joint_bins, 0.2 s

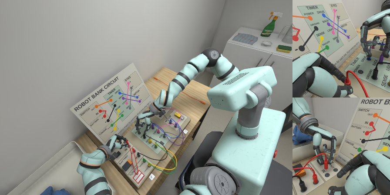R joints 143 30 -104 96 93 -18 104, 473 224 958, -33 59 -73, 88 48 -1, 12, tips 13 22 104, 12 57 105, 5 37 63. L joints 133 104 -121 98 -41 70 136, 502 314 932, -35 -54 -76, -83 55 0, 2, tips 13 -28 105, 14 -49 106, 5 -37 54. Torso joints 102. Base. Camera 221 390 1568, 48 -43 -77, -74 -67 -9

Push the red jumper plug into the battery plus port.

128 128 128 128 128 128 128 37 128 128 128 128 128 128 128 128 128 124 129 127 129 135 123 121 0 128 128 128 128 128 128 128 128 128 128 128 128 128
